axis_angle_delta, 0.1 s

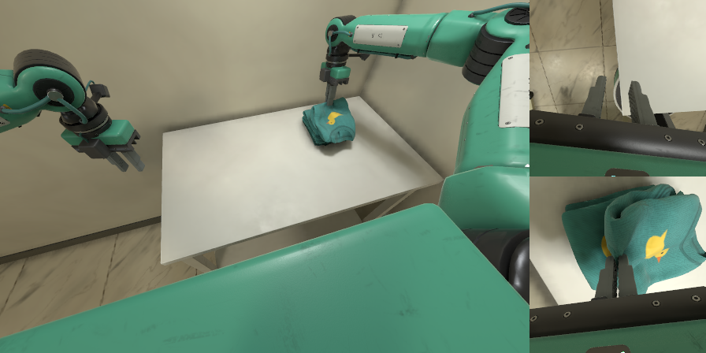R 655 -432 117, -21 0 -98, -98 2 21, 4. L 488 213 169, -1 0 -100, -26 -97 0, 30. Camera 124 -21 530, 54 -16 -82, -29 -96 0

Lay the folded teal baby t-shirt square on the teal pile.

right position: 0.7 0.0 -0.5; rotation: -0.42 -0.71 -0.57 0.2; gripper: 0.3
left position: 0.0 0.0 0.0
